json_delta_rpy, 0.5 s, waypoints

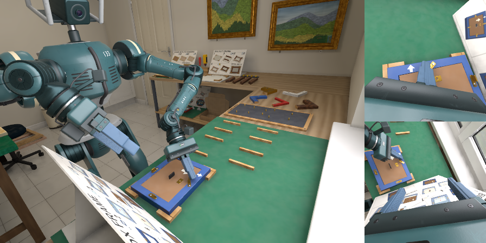R 522 -186 283, 47 41 -78, 88 -22 42, 110. L 531 28 56, 64 -27 -72, -38 -92 1, 0. Base. Camera 853 -367 496, -60 68 -42, 78 62 -9

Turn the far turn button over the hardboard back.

{"right": {"position": {"x": 0.0, "y": -0.1, "z": 0.0}}, "left": {"position": {"x": -19.1, "y": -12.8, "z": 0.5}, "rotation": {"roll": 0.0, "pitch": 0.1, "yaw": 0.0}}, "base": {"forward": 0.0, "left": -0.1, "turn_left": 0.0}}
